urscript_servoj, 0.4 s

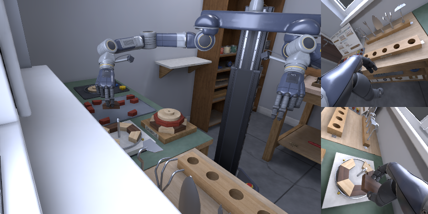R joints 68 86 -90 61 115 -62 -52, 558 -436 168, 1 0 -100, 80 60 0, 33, tips 15 23 124, 24 72 125, 7 72 125, -10 43 56, -22 42 51. L joints 60 77 -74 130 56 -94 61, 409 188 233, 0 0 -100, -100 0 0, 52, tips 15 -14 124, 24 -80 125, 7 -80 125, -10 -40 66, -22 -39 60. Torso joints 567. Base. Camera 1171 147 533, -79 -44 -42, -50 87 4
servoj([1.1913, 1.5011, -1.5757, 1.0567, 2.0087, -1.0859, -0.9141]) # right
rq_move(166) # right
set_thumb([0.015, 0.023, 0.124]) # right
set_index([0.024, 0.072, 0.125]) # right
set_middle([0.007, 0.072, 0.125]) # right
set_ring([-0.010, 0.043, 0.056]) # right
set_little([-0.022, 0.042, 0.051]) # right
servoj([1.0497, 1.3496, -1.2902, 2.2732, 0.9826, -1.6400, 1.0665]) # left
rq_move(118) # left
set_thumb([0.015, -0.014, 0.124]) # left
set_index([0.024, -0.080, 0.125]) # left
set_middle([0.007, -0.080, 0.125]) # left
set_ring([-0.010, -0.040, 0.066]) # left
set_little([-0.022, -0.039, 0.060]) # left
set_torso([0.567])
set_base([0.000, 0.000, 0.0000])

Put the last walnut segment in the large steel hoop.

servoj([0.9205, 1.4911, -1.5286, 0.8843, 2.0526, -1.2243, -1.1201]) # right
rq_move(205) # right
set_thumb([0.020, 0.064, 0.106]) # right
set_index([0.021, 0.050, 0.118]) # right
set_middle([0.005, 0.050, 0.116]) # right
set_little([-0.021, 0.041, 0.051]) # right
servoj([1.0495, 1.3513, -1.2875, 2.2738, 0.9854, -1.6415, 1.0668]) # left
set_ring([-0.010, -0.041, 0.066]) # left
set_little([-0.021, -0.039, 0.060]) # left
set_base([0.000, 0.000, 0.0001])
